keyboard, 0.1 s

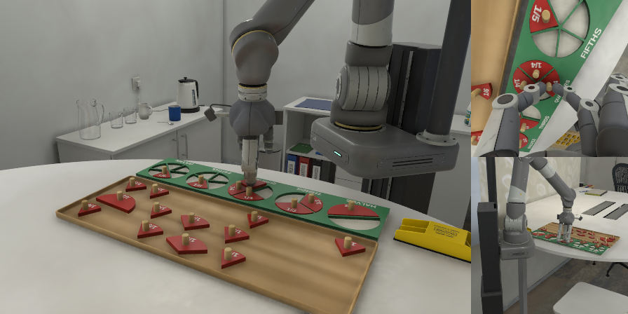R 42 347 823, 2 100 6, 15 -6 99, 10, tips 0 -18 175, 30 115 165, 0 15 178, -30 121 160. Base. Camera 393, 0 35 94, 100 -1 0

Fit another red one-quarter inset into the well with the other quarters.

> f1 x2
